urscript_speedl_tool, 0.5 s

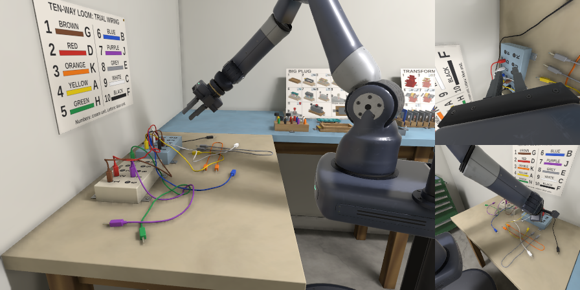R -108 208 985, -74 67 5, 65 70 28, 24. Base. Camera 349, 0 32 95, 100 1 0

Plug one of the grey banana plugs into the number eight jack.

speedl(in_tool([0.007, 0.068, -0.050, 0.07, -0.05, 1.28]), a=5)
rq_move(200)
set_base([0.000, 0.000, 0.000])
